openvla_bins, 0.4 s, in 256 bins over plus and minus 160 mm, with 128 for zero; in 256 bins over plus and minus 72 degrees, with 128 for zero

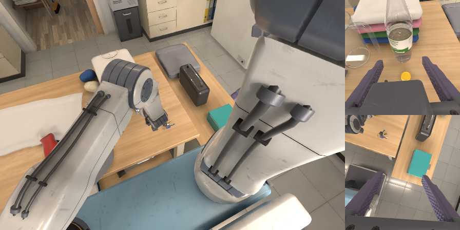R 210 -79 501, -15 25 96, 79 -55 27, 80. L -149 -62 874, -38 -29 88, 89 -38 26, 80. Camera 1661, 0 -55 -83

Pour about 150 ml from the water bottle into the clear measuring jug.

128 128 128 128 128 128 255 122 121 138 128 128 128 255
